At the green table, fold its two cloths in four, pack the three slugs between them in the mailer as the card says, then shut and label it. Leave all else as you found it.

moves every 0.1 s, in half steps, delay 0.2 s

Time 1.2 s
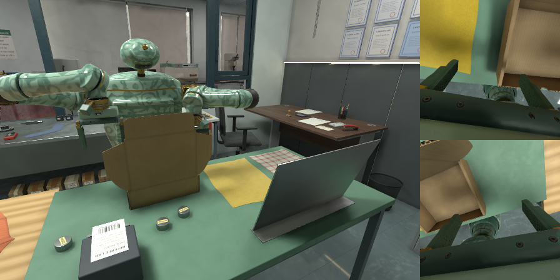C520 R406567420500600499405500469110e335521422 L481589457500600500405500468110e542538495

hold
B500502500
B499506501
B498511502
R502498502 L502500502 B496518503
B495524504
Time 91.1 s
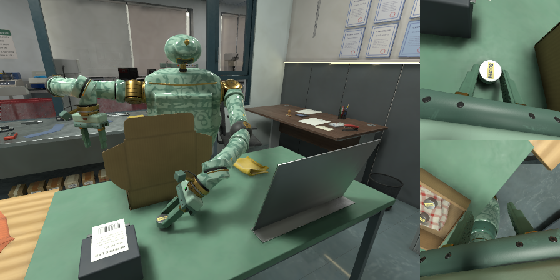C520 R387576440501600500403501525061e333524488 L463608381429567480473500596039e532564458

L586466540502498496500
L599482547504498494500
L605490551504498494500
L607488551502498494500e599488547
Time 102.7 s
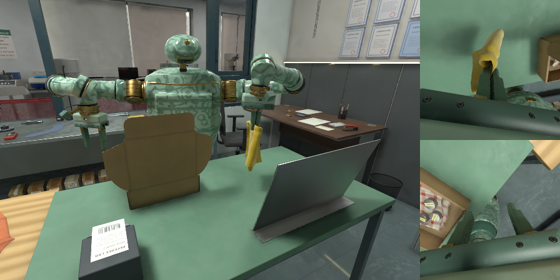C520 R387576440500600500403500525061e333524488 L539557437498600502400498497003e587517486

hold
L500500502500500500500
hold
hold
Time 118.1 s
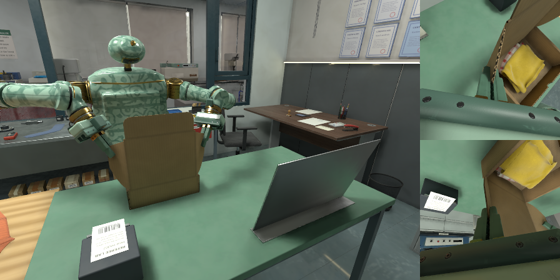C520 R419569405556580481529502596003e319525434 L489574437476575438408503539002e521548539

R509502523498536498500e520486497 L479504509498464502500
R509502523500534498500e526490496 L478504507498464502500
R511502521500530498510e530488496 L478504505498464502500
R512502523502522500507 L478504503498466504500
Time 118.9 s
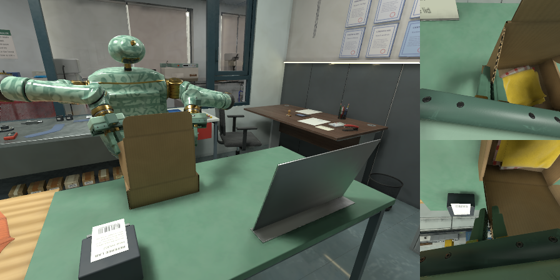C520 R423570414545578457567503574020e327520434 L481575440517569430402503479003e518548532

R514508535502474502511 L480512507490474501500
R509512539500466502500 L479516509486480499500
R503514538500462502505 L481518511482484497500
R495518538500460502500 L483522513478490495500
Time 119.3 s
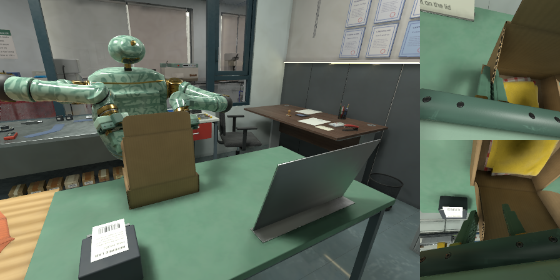C520 R425572421550579465554503584046e327521433 L478576441533561428409501459003e515552526

R489520537500458502503 L485526515476498492500
R485524537500458502500 L489528517477502490500
R484526535498460502500 L491530517475502488500
R482530531498460500500 L491534517473504486500e496534524
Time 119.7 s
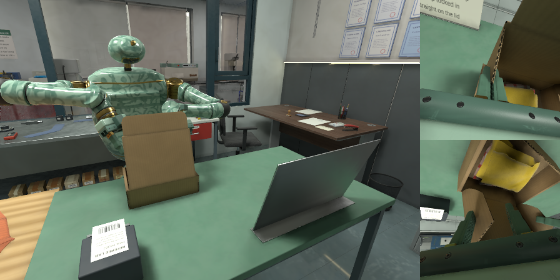C520 R424575428556580478532504595055e321525434 L476580444540546421411499454003e513560528

R480532527500462500500 L493536518473504484500e497528522
R478534525500462502500 L495538516473504484500e497528520
R473532520500462502500 L495538516475504484500e493528518
R450518495498462502500 L497526510485504489500
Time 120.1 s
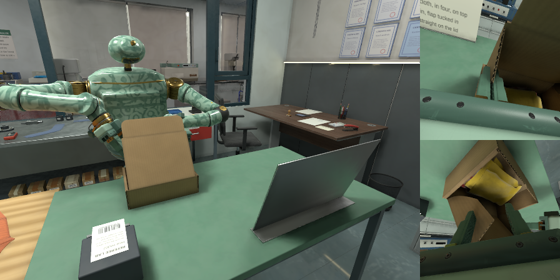C520 R420581435559580493505505600055e315529435 L474585448542522412410499457003e512568533

R430496469498462502503
R441464458496466502500
R473434458496472502500
R502410464494478502500 L500506500
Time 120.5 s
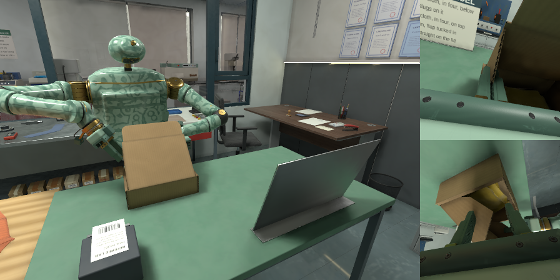C520 R409584433558581508479506598057e306529439 L473589450541509409409500459002e512570535

R520400469492482499500e528452494
R534406478490486501500
R545418489492488501504
R558438504492492503500
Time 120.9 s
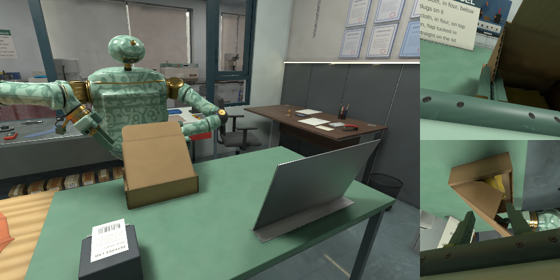C520 R410565425556582512464511593057e311520438 L473589450541509409409500459002e511570535

R569456519492494503500
R582476534492498505500
R591490544494500506504
R599498551494502506500
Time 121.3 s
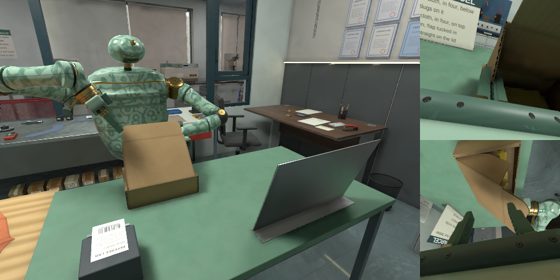C520 R423553427553584511458515590061e326513435 L473589450541509409409500458002e511570535

R595502548494502506500
R560502532
R521500511498500500500
hold
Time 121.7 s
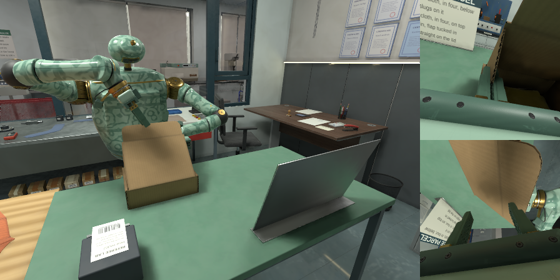C520 R442553437549587507458517589065e344509436 L473589450541509409409500459002e511570535

hold
hold
R507516516500504504500
R512532533499506508503e524492506
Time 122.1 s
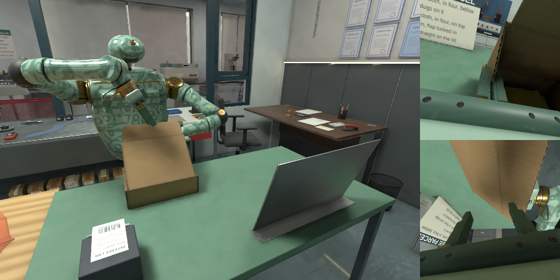C520 R443553437549587506458517589065e344509436 L473589450541509409409500459002e511570535

R510542537501506510500
R502548528503504512500
R499554518505502512500
R499560510505502512500
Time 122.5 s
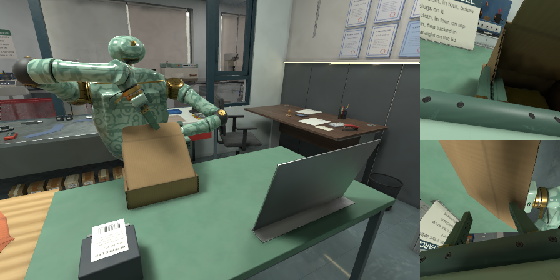C520 R445559443544589505461515591068e349509437 L473590450541509409409500459003e512571535

R504562494505502512500
R509558481503502514488
R510548473501502512500
R508534470499500508483
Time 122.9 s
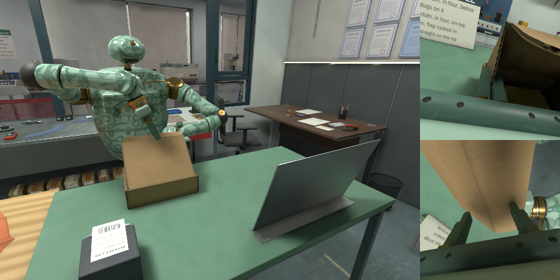C520 R445570444535593509460506592069e355513436 L473590450541510409409500458002e512570535

R503520478
R499512488 L498498500500502500533
R497508492498502500500 L496498496502504502500
L494498498502506502500
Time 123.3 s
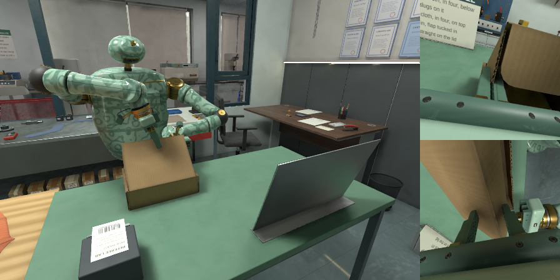C520 R446575441530595510460503592044e358515437 L473590450542510410409501458003e512570535

L492506524500504500500
L494514554500504498500e510502535
R498508496496500502500 L524514558505508492500e532472556
R498510498494500502500 L561502540507514486500e551430572
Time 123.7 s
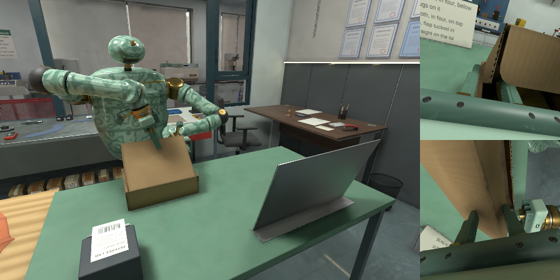C520 R446576440530595510460503592044e358515437 L471591453539511408408501461036e513570538

R496516502488500501500 L583486522515518489500e557400580
R492524505480502503500 L592470510523518491500
R485534509474504506500 L592450502528516496500
R481544511471504510500 L590436496530514498500
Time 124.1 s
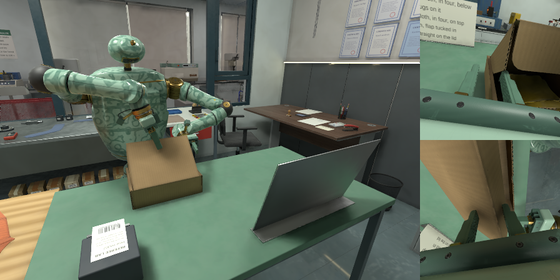C520 R446577441531595502461511591044e358513437 L485590460526519405404511475039e523553553

R481550513469506512497 L583434492530514500507
R477560511469508514500 L579436489528512500500
R481562513469506514500 L567440486526514500500
R481558513469508514500 L559442484524516500500
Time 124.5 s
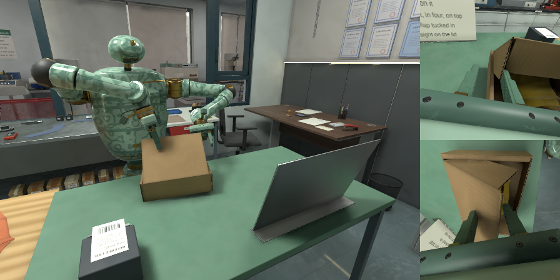C520 R445581443530594481463530588046e363508440 L498580460516539409402514489040e525536569

R479566513471508516500 L557444484522514497500
R475574510475508518500 L563444482518510499490
R496502496500498502492 L496510502496494500490
R496502500500500502500 L492508503494494500500
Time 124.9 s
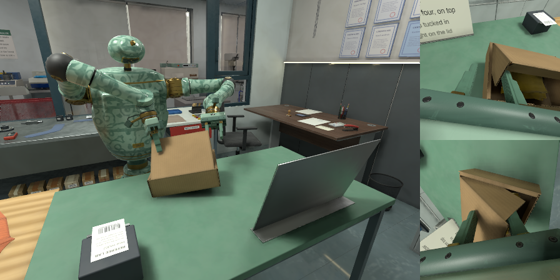C520 R446584445529587461469547583049e370505445 L504573457500556417401513508048e525528569

hold
R498504504504494504490
R496502500504494502490
R496502500502496502505 L502498498
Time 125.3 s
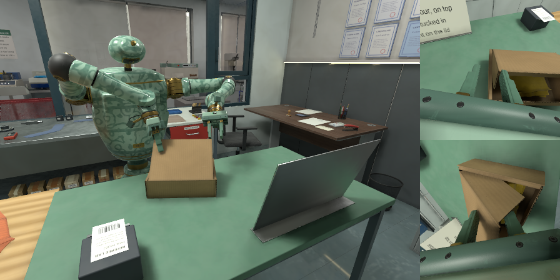C520 R447584445529587459471549583037e370504445 L504573457501556417401513508036e525529570

hold
hold
R500502500
hold
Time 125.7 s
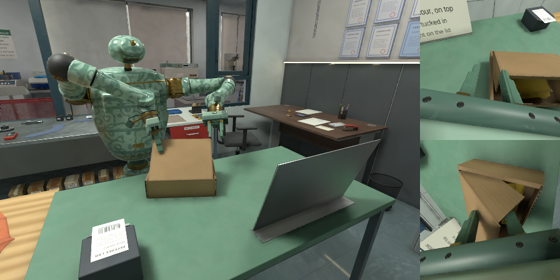C520 R446584445529587460470548583043e370504445 L504573457501556417401513507036e525529570

hold
R500500506508504503504 L501492512
R501498510516510503510 L504484524
R503496514518512503500 L508482529
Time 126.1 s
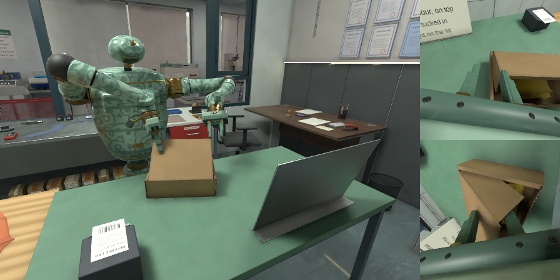C520 R446584445528588462471546584049e370505445 L504573458501556417401513507036e525529571

R507494515518512501507 L512488525
R511494517520514501500 L521492519
R513492515520514501507 L527498516
R515492517518514503500 L533500514
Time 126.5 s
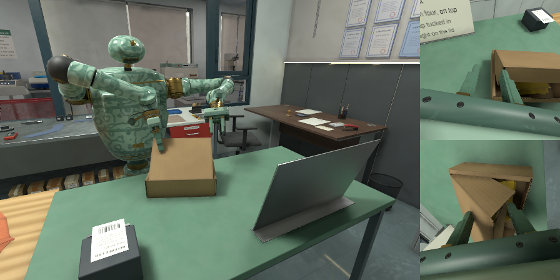C520 R448583449523594473480532593070e370507444 L508570463501556417401513507036e524530578

R517490517518512501509 L531500514
R517490515516512501500 L519500509
R517490515516510501508
R515490513514510501500
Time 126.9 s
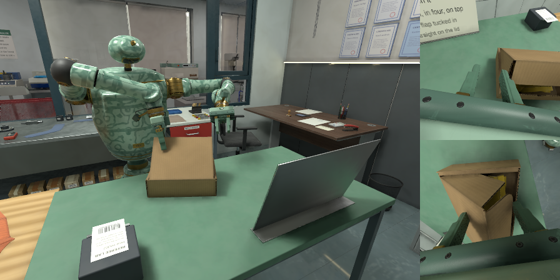C520 R451581451520596482488521597080e373509444 L513570465501556417401513507036e523532582

R513492513512508501500
R509494509508504501500
hold
hold
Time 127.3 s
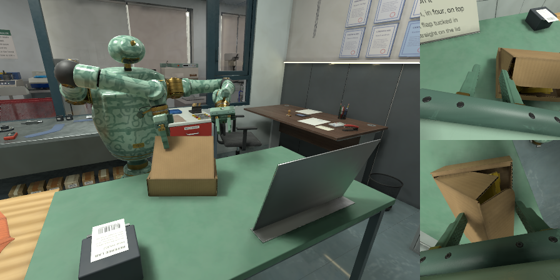C520 R454579454518598489493513599089e375510445 L513570465501556417401513507036e523532582

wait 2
R500500504502502502507
R501500508504506506514
R501500510505506508500
R501500510505504508507
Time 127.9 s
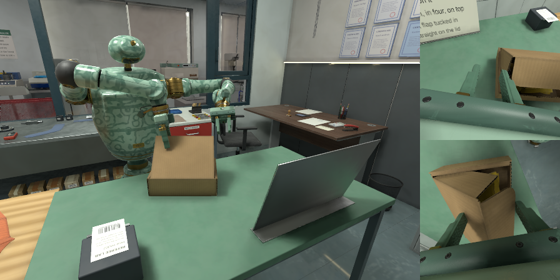C520 R454579454517598490494511599103e376510446 L513570465501556417401513507036e523532582

R501498510505504508500
R501498510503504508500
R501498508502504504500
hold
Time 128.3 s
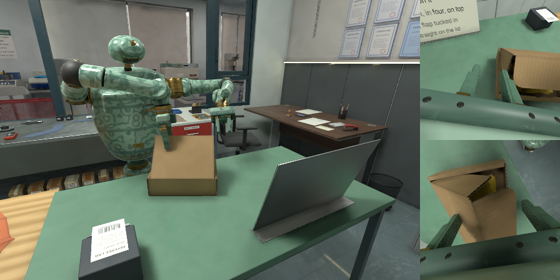C520 R454579456510599493497508600110e380510448 L513570465501556417401513507036e523532582

hold
R498500502
hold
hold
L480508523496516504490
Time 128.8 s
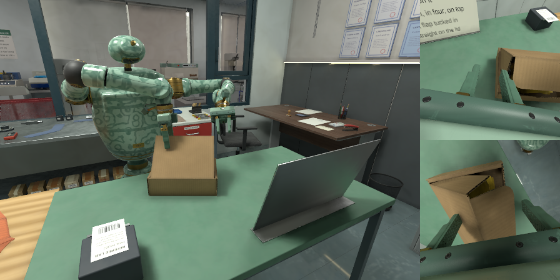C520 R454579456509599493498508600110e380510448 L513570465501556417401513507036e523532582

L461516545493530510480
L452518555491536511500
L447518549491536511493
L435518536489534511500
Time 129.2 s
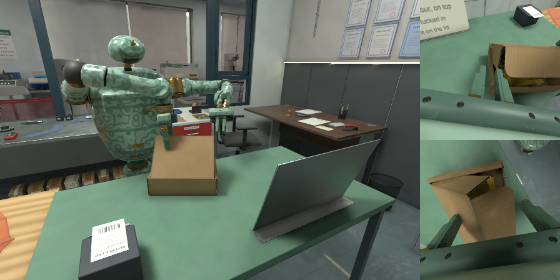C520 R454579457509599493498508600110e380510448 L507573473485552416403508523016e520536590

L424520523491532513500
L411522506493530512500
L400524491493528510491
L391526483493528510500
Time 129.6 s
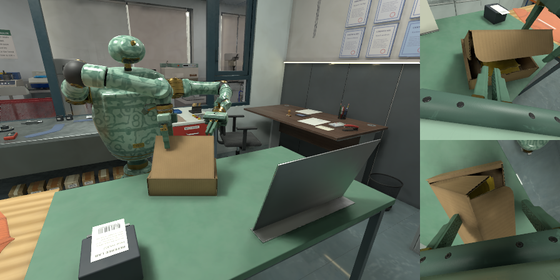C520 R454579457509599493498508600110e380510448 L491577477462545419410503544009e520537592

L395524481493524510500
L433516487496516506500
L474504496
L496498502
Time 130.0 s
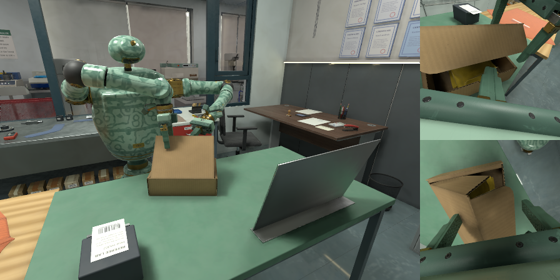C520 R454579456509599493498507600110e380510448 L472582473446539425419500558000e524536579

hold
L498500498
L499508480
L499516462
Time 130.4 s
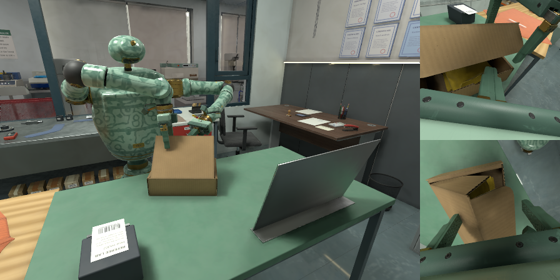C520 R454579456509599493499508600110e380510448 L472582473446539425419500559000e524536578

L499516458e505520454
R500500500502500500500 L498506468e502518468
R500496502510500501500 L501492490
R500492502522500499500 L500482504
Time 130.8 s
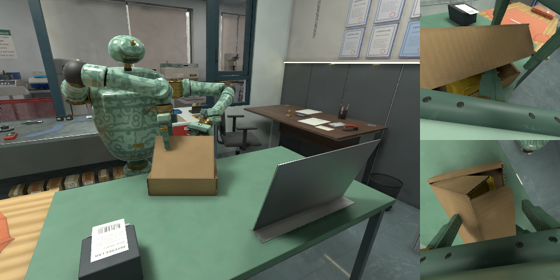C520 R454579456509599493499507600110e380510448 L472585466446539426419500559000e525539570

R500490504532500500500 L501484510502500498500
R500490504538500501500 L501492510504500496500
R500490504542500499500 L499498510504500496500
R498492504544500499500 L499500512504500496500
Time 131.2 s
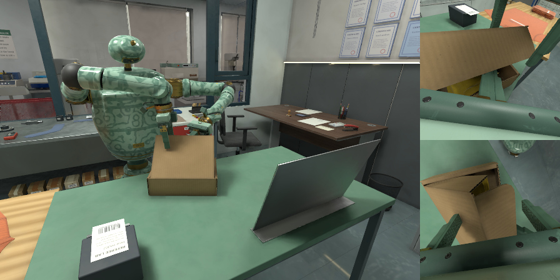C520 R454576457509599512499488599110e378514446 L472583467446541426419500559000e525536572

R498492502544500499500 L499498512506500494500
R498494502542500501500 L499494514508500495500
R500494500542500501500 L499488514508500495500
R500496500544500499500 L499484514509500493500
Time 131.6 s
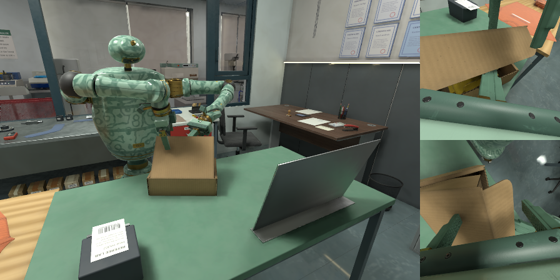C520 R454574456509591540499460592110e378520444 L472582470448545428419500559000e525533573

R500496498544500499500 L499478510509500493500e497490510
R498498496542500499500 L498474506511500493500e498496504
R498500496540500501500 L498468500511500493500
R498500496538500501500 L495462492509500493500
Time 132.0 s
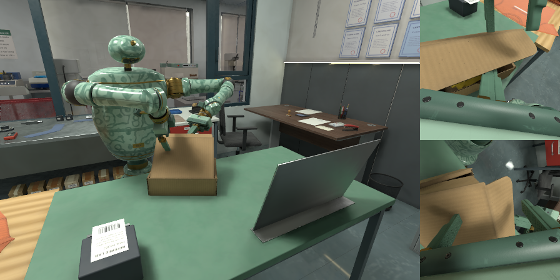C520 R454571455510576564498436577109e381528445 L472578472450553431419500558000e524531575

R500502498528500500500 L491458485506502494500
R500502500518500499500 L487462485504502496500
L489474491
hold
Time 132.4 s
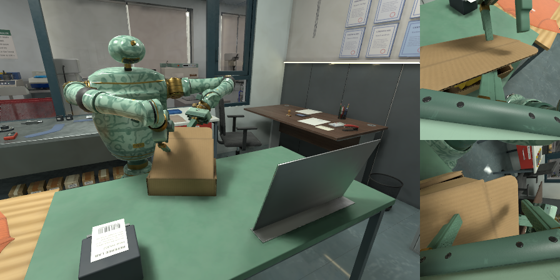C520 R454571454510562578498422563109e387533448 L471571470452558434419500559000e525527572

L498496502500500500500
hold
hold
L506516504498500502500
